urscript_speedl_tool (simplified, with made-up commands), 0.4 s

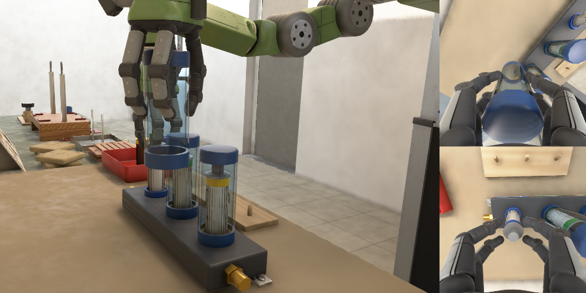R -118 153 743, 0 100 0, 53 0 -85, 33, tips 19 -24 146, 18 25 146, -18 25 146, -18 -25 146. L -64 54 482, 0 100 0, 37 0 93, 36, tips 18 26 145, 18 -26 145, -18 -26 145, -18 27 145. Base. Camera 300, 1 21 98, 100 -3 0

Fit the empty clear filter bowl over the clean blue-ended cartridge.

right: speedl(in_tool([0.021, -0.044, -0.130, 0.00, 0.00, 0.00]), a=5)
right: rq_move(138)
right: set_thumb([0.000, -0.041, 0.001])
right: set_index([0.000, 0.035, 0.001])
right: set_middle([0.000, 0.037, 0.000])
right: set_ring([0.000, -0.038, 0.001])
left: speedl(in_tool([0.032, 0.050, -0.046, 0.00, 0.00, 0.00]), a=5)
left: rq_move(212)
left: set_thumb([0.000, 0.000, 0.000])
left: set_index([0.000, 0.000, 0.000])
left: set_middle([0.000, 0.000, 0.000])
left: set_ring([0.003, 0.000, 0.000])
set_base([0.000, 0.000, 0.000])
